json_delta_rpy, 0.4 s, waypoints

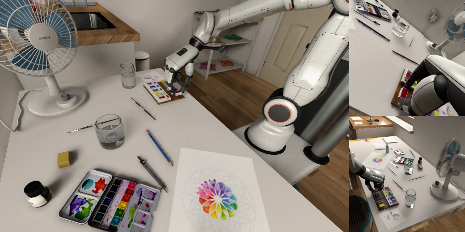R 325 -324 38, 0 0 -100, 100 -3 0, 12, tips 22 43 176, 22 89 178, 9 62 97, -14 57 86, -30 57 78. Base. Camera 686 247 436, -41 -66 -63, -87 48 7

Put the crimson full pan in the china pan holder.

{"arm": {"position": {"x": 28.3, "y": 0.4, "z": 24.1}, "rotation": {"roll": 0.4, "pitch": 0.1, "yaw": 0.8}, "grip": 0.00, "thumb": {"thumb_x": 0.9, "thumb_y": 8.8, "thumb_z": -2.6}, "index": {"index_x": 1.5, "index_y": -9.1, "index_z": -2.7}, "middle": {"middle_x": 0.1, "middle_y": 0.2, "middle_z": -6.3}, "ring": {"ring_x": -0.9, "ring_y": 1.7, "ring_z": -6.5}, "little": {"little_x": -0.5, "little_y": 1.6, "little_z": -5.1}}, "base": {"forward": 0.0, "left": 0.1, "turn_left": 0.0}}
